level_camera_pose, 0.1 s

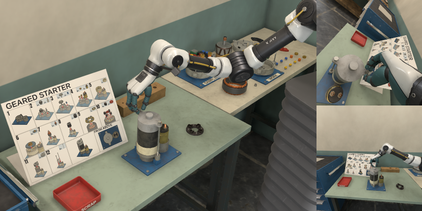R -22 903 1330, 1 100 0, -80 1 -59, 15, tips 15 32 124, 24 62 125, 7 62 126, -10 40 66, -22 39 60. Base. Camera 1107, 3 56 83, 100 -5 0
R495726583501600500420501441015t500500500i500500500m500500500r500500500l500500500 B500500500

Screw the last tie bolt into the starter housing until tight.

R494725583500600500443500418015
